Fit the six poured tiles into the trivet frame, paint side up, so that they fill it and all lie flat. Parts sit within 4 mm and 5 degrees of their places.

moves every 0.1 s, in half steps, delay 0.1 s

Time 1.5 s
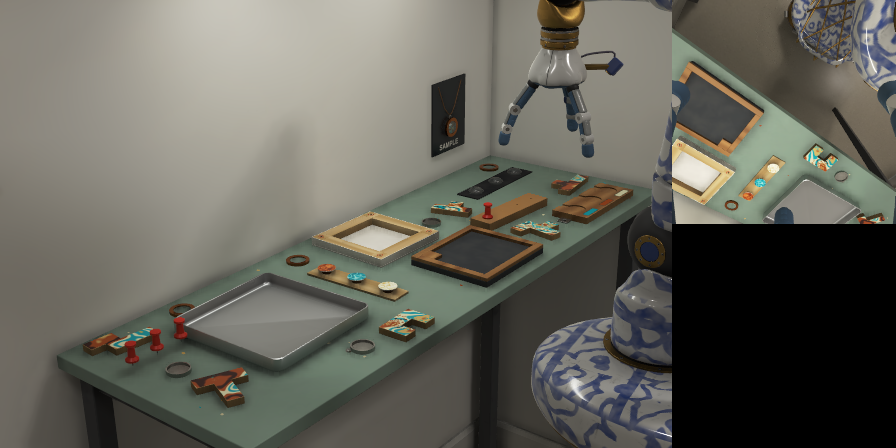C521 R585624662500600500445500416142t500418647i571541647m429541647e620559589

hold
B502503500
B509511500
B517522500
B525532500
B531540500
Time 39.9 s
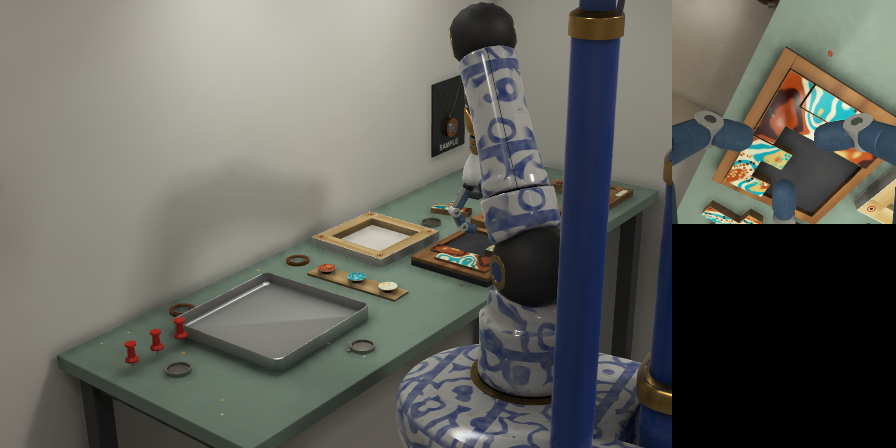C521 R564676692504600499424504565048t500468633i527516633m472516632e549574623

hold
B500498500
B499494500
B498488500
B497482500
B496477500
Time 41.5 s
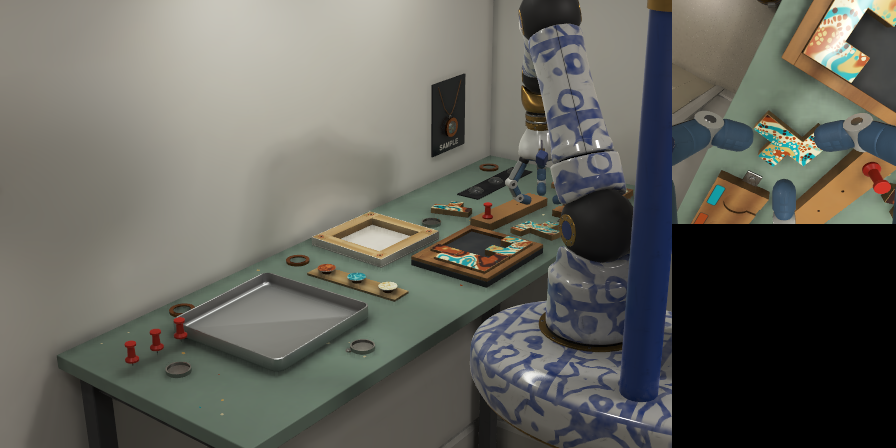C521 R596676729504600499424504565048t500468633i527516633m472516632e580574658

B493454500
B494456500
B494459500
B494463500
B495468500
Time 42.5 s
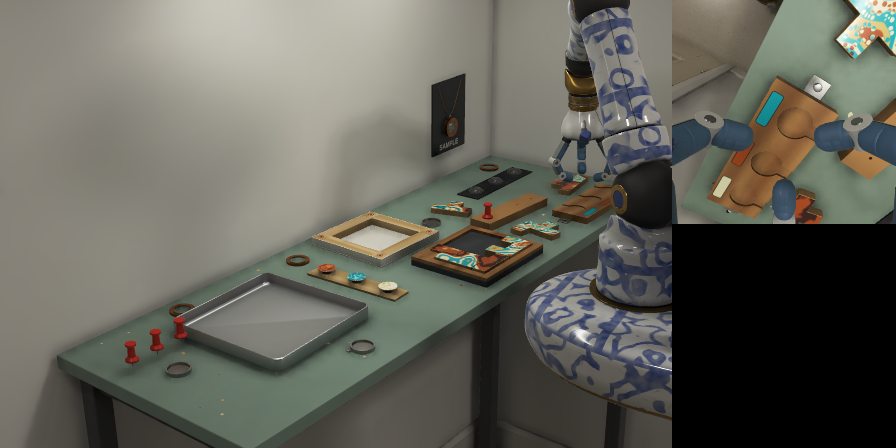C521 R621676758504600499424504565048t500468633i527516633m472516632e606574688

hold
hold
hold
R490502503500496500500
R474506505500490500500
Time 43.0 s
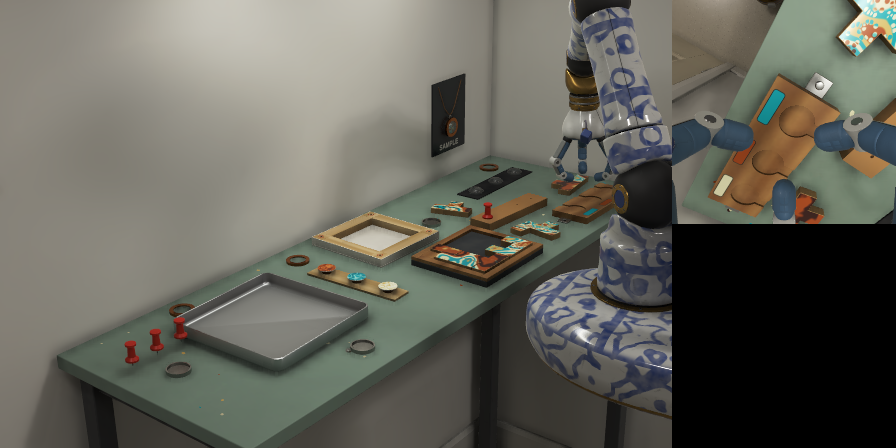C521 R621676758504600499424504565048t500468633i527516633m472516632e607574688

R452510507500484502500
R433514512500478502500
R415518517500470502500
R401520521500464502500
R395516520502464502500
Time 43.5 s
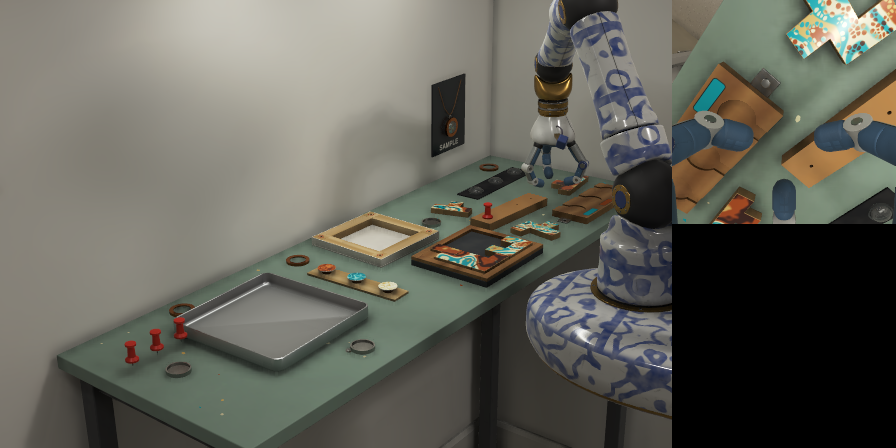C521 R603680762503600499412503547048t500468633i527516633m472516632e602577691

R397510518502464502500
R397504518500462504500
R397504520500462504500
R399516520500466504500
R403530519500468502500
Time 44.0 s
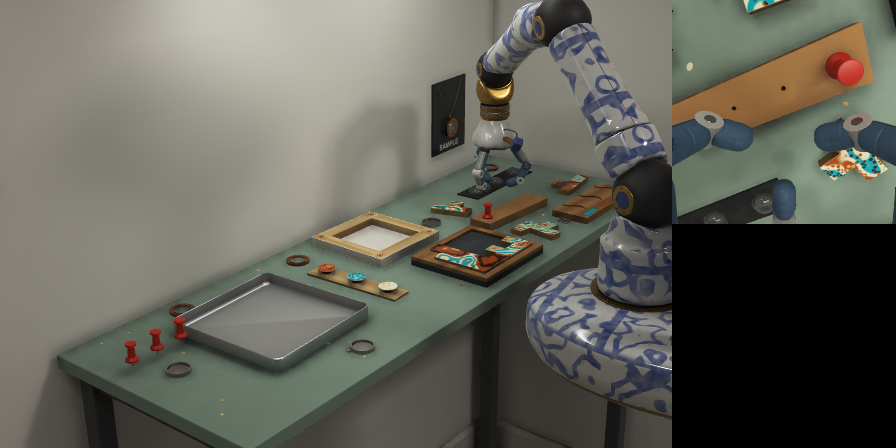C521 R574683768501600500401501513048t500468633i527516633m472516632e593584696

R421534516500472502500
R441528511500478504500
R464518506502486502500
R480512505502492502500
R492506502
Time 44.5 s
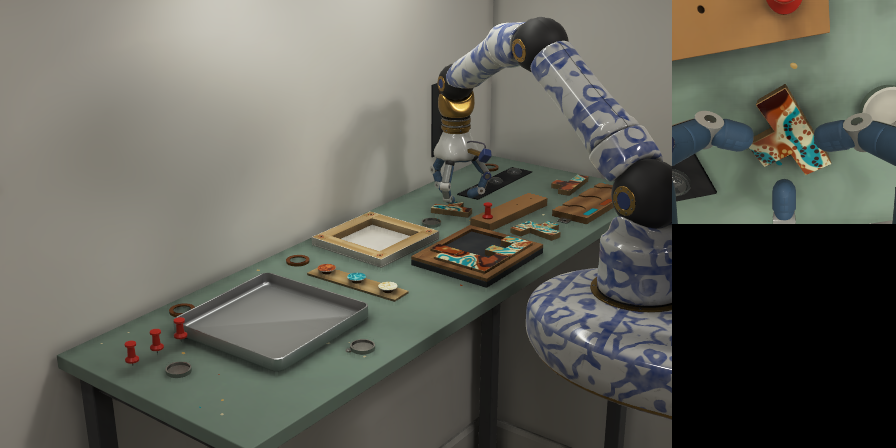C521 R557690771500600500400500492048t500468633i527516633m472516632e585595702

hold
hold
hold
R500500500
R500504500
R498514502
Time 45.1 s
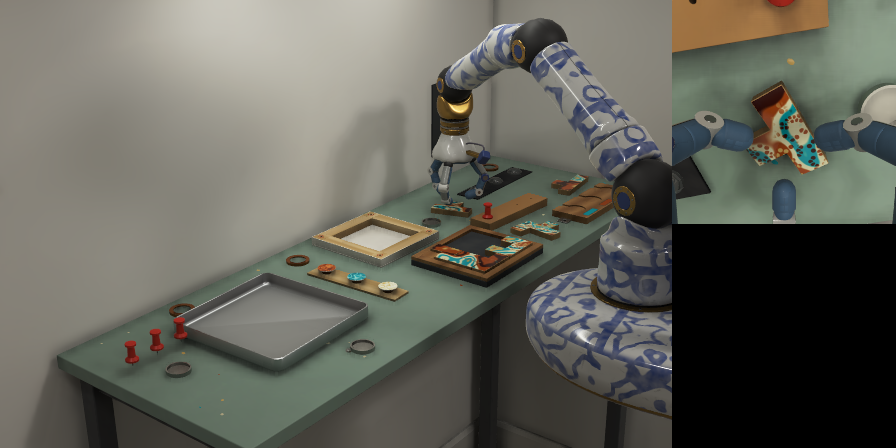C521 R556691771499600500400499491048t500468633i527516633m472516632e585596702

R498520502
R498520500
R500516498
R500510500
R500506500
